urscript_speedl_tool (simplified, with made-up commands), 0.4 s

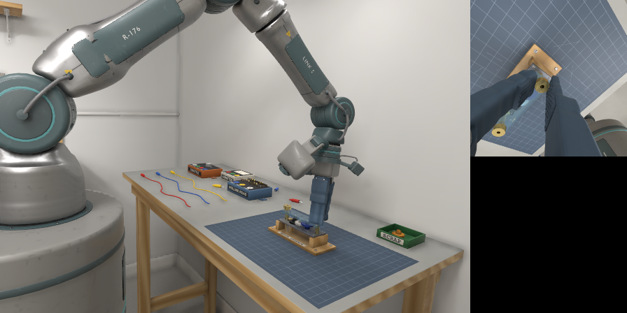R 203 268 721, -10 98 -14, -51 -17 -84, 18. Base. Camera 344, 1 17 98, 100 -4 0

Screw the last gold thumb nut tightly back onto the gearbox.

speedl(in_tool([-0.018, -0.008, -0.001, -0.01, -0.40, 2.20]), a=5)
rq_move(255)
set_base([0.000, 0.000, 0.000])
